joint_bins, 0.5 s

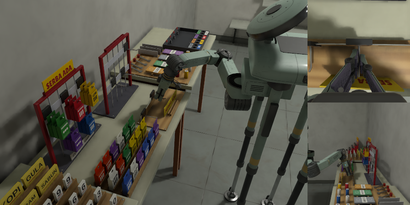R joints 81 94 -71 132 -92 91 -122, 634 -98 827, 34 -4 -94, -11 -99 0, 3. Torso joints 527. Base. Camera 368 1159 1729, 18 -79 -59, -97 -23 0

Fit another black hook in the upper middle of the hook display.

99 158 154 69 157 146 109 0 128 128 128 128
